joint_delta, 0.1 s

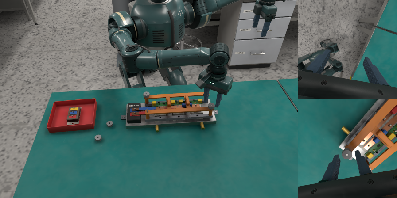R joints 98 16 -85 65 -86 100 114, 555 -80 109, 0 0 -100, -90 -44 0, 37. L joints 131 70 -100 109 114 -111 110, 362 339 207, 0 -3 -100, 92 -38 1, 80. Torso joints 242. Base. Camera 1084 -616 780, -66 34 -67, 49 87 -4

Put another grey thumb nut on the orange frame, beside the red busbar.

R523529513526516528467500 B500500500
